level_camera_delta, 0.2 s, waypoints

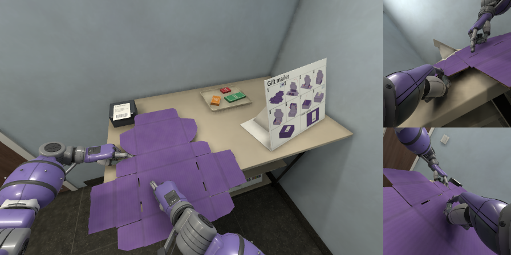R -97 543 189, -20 93 30, -53 -36 77, 0, tips 32 78 95, 28 111 121, 5 41 64, -10 38 59. L -291 553 333, 41 90 15, -84 44 -31, 0, tips 33 -79 94, 29 -109 121, 5 -40 64, -10 -38 59. Base. Camera 1358, 0 72 70, 100 0 0

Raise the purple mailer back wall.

R503515496500500500500t500500500i500498500m500500500r500499500 L503498498501500497500t500499500i499499500m500500500r500500500 B500500500
